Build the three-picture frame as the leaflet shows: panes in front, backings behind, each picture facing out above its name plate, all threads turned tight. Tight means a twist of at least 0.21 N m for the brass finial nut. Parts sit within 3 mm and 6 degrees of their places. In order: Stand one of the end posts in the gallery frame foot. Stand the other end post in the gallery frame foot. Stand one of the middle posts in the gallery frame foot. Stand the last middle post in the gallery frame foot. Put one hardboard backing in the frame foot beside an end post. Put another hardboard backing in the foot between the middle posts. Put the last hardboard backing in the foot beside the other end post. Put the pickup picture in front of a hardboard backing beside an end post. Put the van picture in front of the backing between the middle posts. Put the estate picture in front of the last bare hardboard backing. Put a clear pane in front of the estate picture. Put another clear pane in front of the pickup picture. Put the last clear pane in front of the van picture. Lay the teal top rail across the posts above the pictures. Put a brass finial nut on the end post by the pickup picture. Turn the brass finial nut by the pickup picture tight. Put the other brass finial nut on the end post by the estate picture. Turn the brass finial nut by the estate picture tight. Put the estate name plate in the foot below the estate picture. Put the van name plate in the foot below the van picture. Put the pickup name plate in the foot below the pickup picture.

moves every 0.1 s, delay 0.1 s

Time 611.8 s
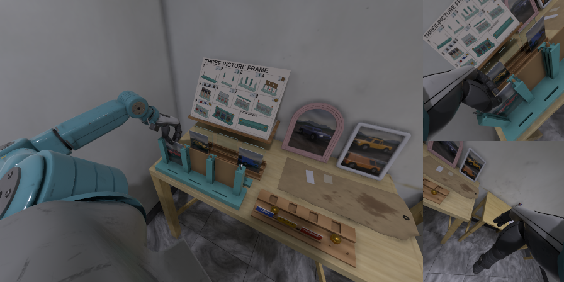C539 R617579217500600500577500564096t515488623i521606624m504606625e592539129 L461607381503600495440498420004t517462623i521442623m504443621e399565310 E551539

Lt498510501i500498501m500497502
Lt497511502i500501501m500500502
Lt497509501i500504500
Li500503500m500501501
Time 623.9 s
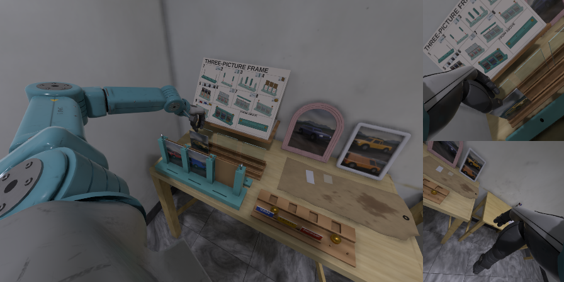C539 R617579217500600500577500564096t515488623i521606624m504606625e592539129 L485607405505600509448510415012t515466624i521439626m504439625e416544335 E551539

L498520498
L499521499
L500516500
L500509500500500499500
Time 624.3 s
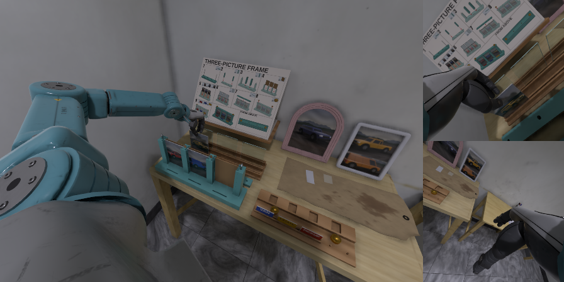C540 R617579217500600500577500564096t515488623i521606624m504606625e592539129 L484613405505600509448510415012t515467624i521439626m504439625e417544336 E551539

L500504500
hold
hold
hold
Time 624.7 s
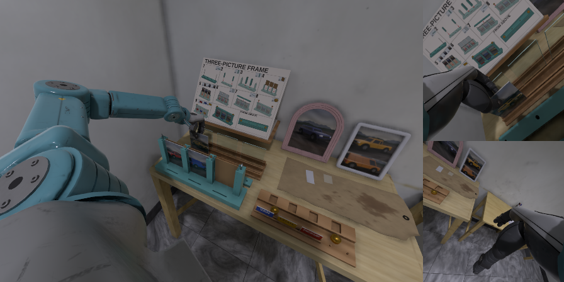C539 R617579217500600500577500564096t515488623i521606624m504606625e592539129 L484616405506599509448510415012t515467624i521439626m504439625e417543336 E551539

Lt502488497i500508497m500508496
hold
Lt502488496i500508497m500508496
Lt502489496i500508497m500507496
Lt502487495m501507496
hold
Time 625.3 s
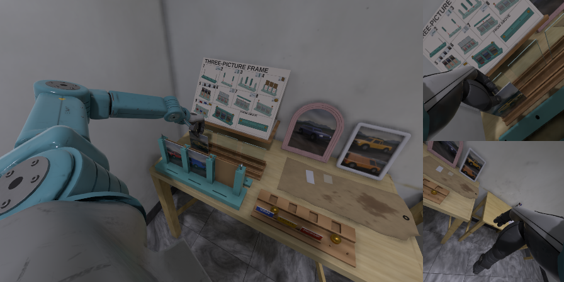C540 R617579217500600500577500564096t515488623i521606624m504606625e592539129 L484616405506599509448510415000t517459622i521445624m504446622e417543336 E551539

Li500507497
Lt501488495
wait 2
L500486500497500502500
L500471500495500504500
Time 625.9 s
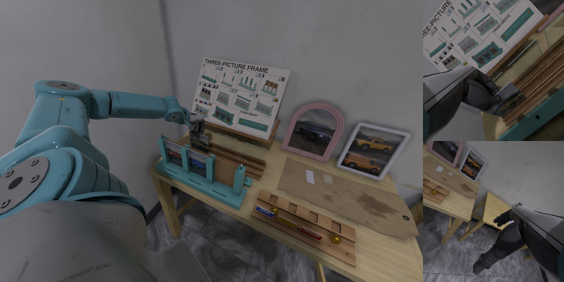C540 R617579217500600500577500564096t515488623i521606624m504606625e592539129 L484616405506599509448510415000t517458622i522445624m505446622e417543336 E551539

L500454499495500503500
L499444498
L499437496498501501500
L499436494
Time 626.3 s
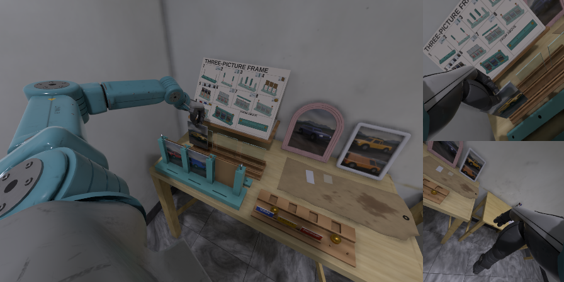C540 R617579217500600500577500564096t515488623i521606624m504606625e592539129 L484599404502600503448504415000t517458622i522445624m505446621e415543335 E551539

L505439485498501500500
L512445476
L520458463
L527473452499500500500
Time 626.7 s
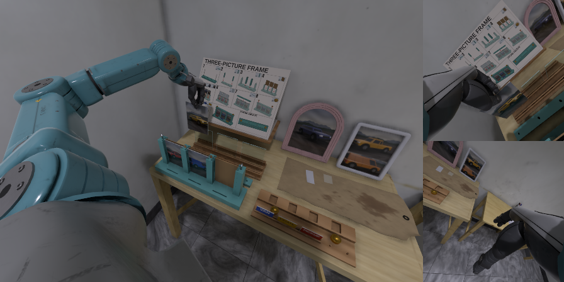C540 R617579217500600500577500564096t515488623i521606624m504606625e592539129 L486574398502600501447502415000t517458622i523445624m505446621e415541334 E551539

L532487446
L534496445498501500500
L535501445
L534501446
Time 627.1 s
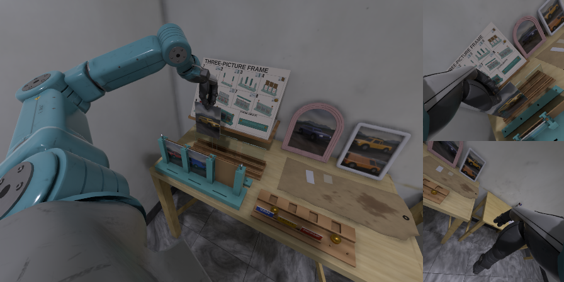C539 R617579217500600500577500564096t515488623i521606624m504606625e592539129 L498566377502600500446501416000t517458622i523445624m505446621e417539336 E551539

L529502452
L523502462
L515507476498501500500
L508510487
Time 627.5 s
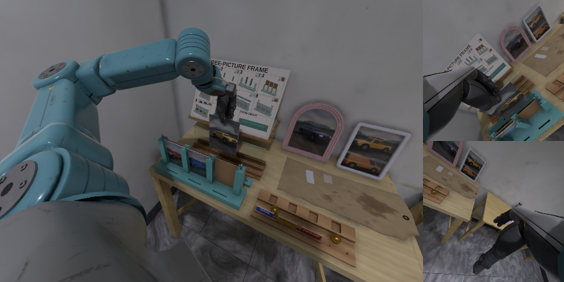C539 R617579217500600500577500564096t515488623i521606624m504606625e592539129 L510567357502600500446501416000t517458622i523445624m505446621e424535340 E551539

L503507495
hold
hold
L500511500501500499500
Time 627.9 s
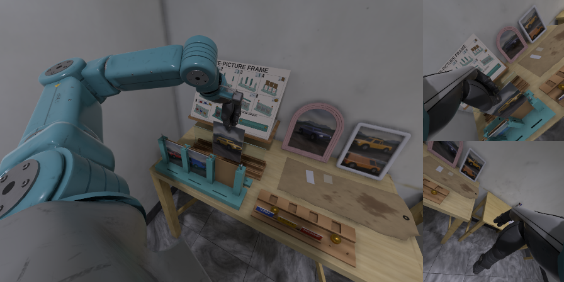C539 R617579217500600500577500564096t515488623i521606624m504606625e592539129 L512570354502600498445500416000t517458622i523445624m505446621e426535341 E551539

L500521500502500499500
L499521500
L499515500
L500511500
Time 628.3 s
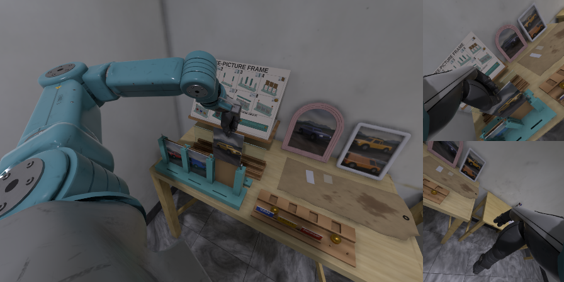C540 R617579217500600500577500564096t515488623i521606624m504606625e592539129 L512576354503600500445501416000t517458622i523445624m505446621e424536341 E551539

L500509500
L500506500
hold
hold
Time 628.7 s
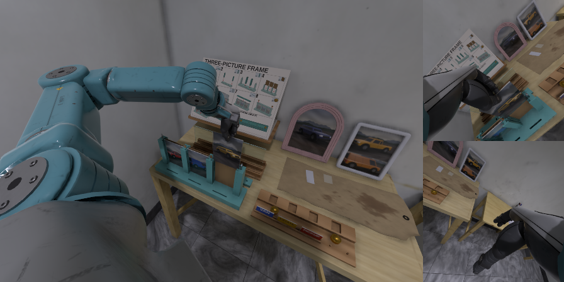C540 R617579217500600500577500564096t515488623i521606624m504606625e592539129 L512580354503600500445501416000t517458622i523445624m505446621e424537340 E551539

hold
L500515500
L500530500
L500543499
